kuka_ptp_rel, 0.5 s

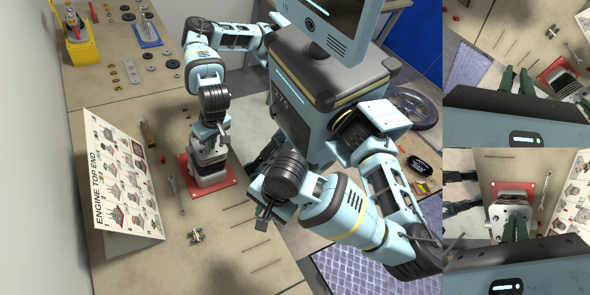R joints 121 5 -90 88 -77 91 -22, 434 51 238, 0 0 -100, 96 26 0, 5. L joints 119 66 -79 116 -77 106 -102, 401 330 279, 1 0 -100, 43 -90 0, 17. Torso joints 469. Base. Camera 653 502 920, -30 -51 -81, -91 40 8

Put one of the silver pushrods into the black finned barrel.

R: PTP_REL {A1 -0.93, A2 0.10, A3 -0.92, A4 0.54, A5 -0.87, A6 -1.11, A7 0.22}
R: GRIP(0.0)
